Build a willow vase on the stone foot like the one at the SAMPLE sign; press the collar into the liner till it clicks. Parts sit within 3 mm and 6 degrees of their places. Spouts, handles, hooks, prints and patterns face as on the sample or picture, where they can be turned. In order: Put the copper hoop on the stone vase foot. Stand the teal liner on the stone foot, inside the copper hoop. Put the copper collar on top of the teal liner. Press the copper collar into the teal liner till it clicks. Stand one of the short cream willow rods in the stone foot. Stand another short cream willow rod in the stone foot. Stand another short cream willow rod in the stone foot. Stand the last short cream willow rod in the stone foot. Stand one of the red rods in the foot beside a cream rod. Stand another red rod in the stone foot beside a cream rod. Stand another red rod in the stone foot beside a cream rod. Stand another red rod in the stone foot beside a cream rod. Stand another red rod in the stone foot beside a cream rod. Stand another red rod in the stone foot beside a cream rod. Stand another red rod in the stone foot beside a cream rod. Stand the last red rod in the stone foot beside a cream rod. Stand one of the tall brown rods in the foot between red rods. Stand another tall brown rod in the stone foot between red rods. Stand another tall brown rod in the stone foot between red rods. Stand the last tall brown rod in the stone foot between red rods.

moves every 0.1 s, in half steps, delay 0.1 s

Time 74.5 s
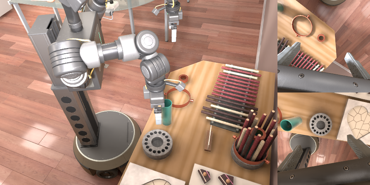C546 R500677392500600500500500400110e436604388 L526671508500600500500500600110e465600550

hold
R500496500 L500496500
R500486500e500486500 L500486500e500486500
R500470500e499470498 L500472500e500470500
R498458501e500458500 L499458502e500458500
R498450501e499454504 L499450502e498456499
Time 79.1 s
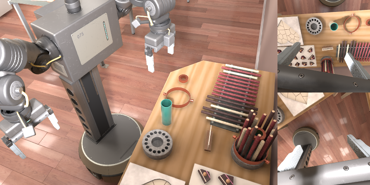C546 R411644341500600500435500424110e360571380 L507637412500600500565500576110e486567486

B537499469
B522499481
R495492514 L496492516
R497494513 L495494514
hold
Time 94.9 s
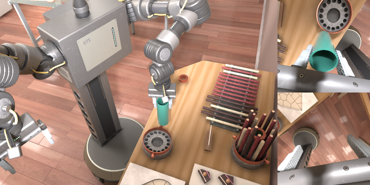C546 R409644333500600500429500429110e361570374 L505703415500600500401500517054e542613462

L465506420e436508444
L473514437
L482520455
L490526476
L496530491
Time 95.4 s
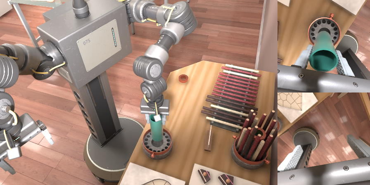C546 R409644332500600500429500429110e361571374 L497706398500600500401500517054e527615448

L500528500
L501520502
L501510502
hold
hold
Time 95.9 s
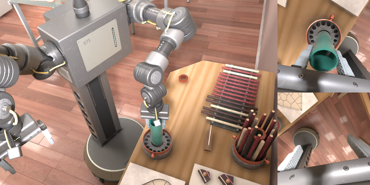C546 R409644333500600500429500429110e361571374 L497712397500600500401500517054e526620447

hold
L500504500
L500512500
L500514500
L500514500
L500516500
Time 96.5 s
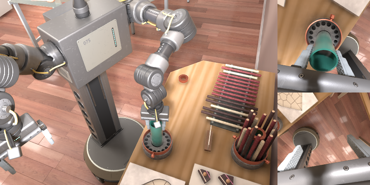C546 R409644333500600500429500429110e361571374 L497714397500600500401500517054e526621446

L500518500
L501520502
L501522502
L500520500
L500516500
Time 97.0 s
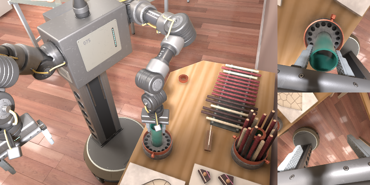C546 R409644333500600500429500429110e361571374 L497720397500600500401500517054e526625445

L500510500
L500504500
hold
L501500502
hold
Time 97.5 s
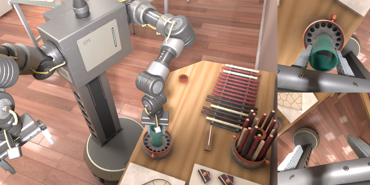C546 R409644333500600500429500429110e361571374 L497722397500600500401500517054e526627445

hold
L500500500500500500523
hold
hold
hold
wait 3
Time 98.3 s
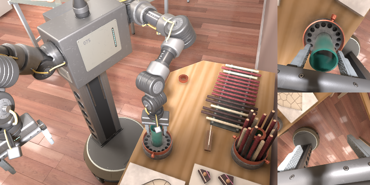C546 R409644333500600500429500429110e361571374 L497722397500600500401500517070e526627445

hold
L500496500
L500476500
L499454502
L499446502
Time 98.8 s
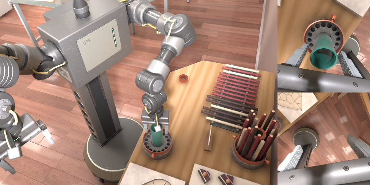C546 R409644332500600500429500429110e361571374 L497719397500600500401500517077e527626445

L502448508500500500505
L506460523
L514476544
L521494571
L528508590
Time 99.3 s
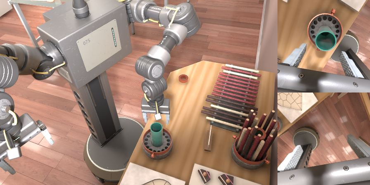C546 R409644332500600500429500429110e361571374 L499709404500600499401500517082e531618450

L534516599e565500557
L536522598
L540524597502500499500
L541526595
L543528592
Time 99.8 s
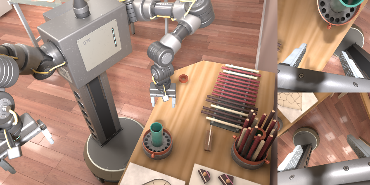C546 R409644333500600500429500429110e361571374 L508714430500600499401500517082e548619465

L543528594
L545528592
L543530592e548518580
L543530592e543520584
L543528592e538526589
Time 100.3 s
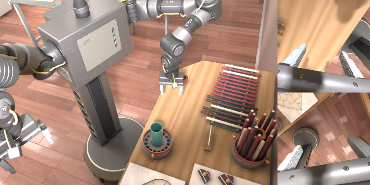C546 R409644333500600500429500429110e361571374 L520722455500600499401500517082e562625485

L541530593e535524594
L539530595
L539528595
L541528595
L541526595
